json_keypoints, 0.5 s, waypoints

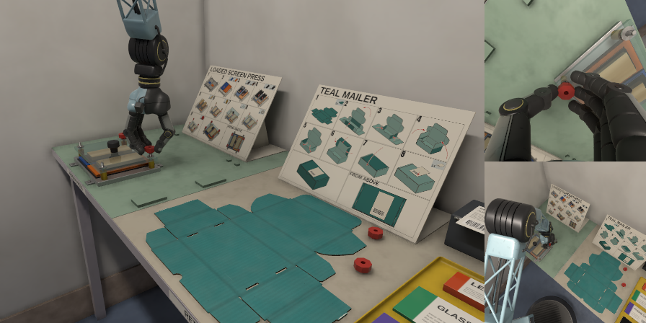R 662 -260 86, 2 7 -100, 15 99 7, 25, tips 0 -24 175, 30 17 177, 0 24 178, -30 18 176. Base. Camera -362 -499 435, 93 -3 -37, -3 -100 1
{"arm": {"points": [659.7, -268.1, 205.9, 658.4, -281.6, 84.6, 665.2, -237.5, 87.9], "thumb": [0.0, -23.7, 175.5], "index": [30.3, 17.4, 176.6], "middle": [0.0, 24.5, 178.3], "ring": [-30.3, 17.6, 176.3]}, "base": [0.0, 0.0, 0.000]}

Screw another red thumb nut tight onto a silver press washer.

{"arm": {"points": [654.5, -265.3, 197.5, 651.3, -270.5, 76.7, 670.0, -247.4, 78.9], "thumb": [0.0, -17.6, 173.8], "index": [30.3, 18.0, 177.1], "middle": [0.0, 13.4, 174.9], "ring": [-30.3, 18.3, 176.4]}, "base": [-0.1, 0.0, 0.000]}
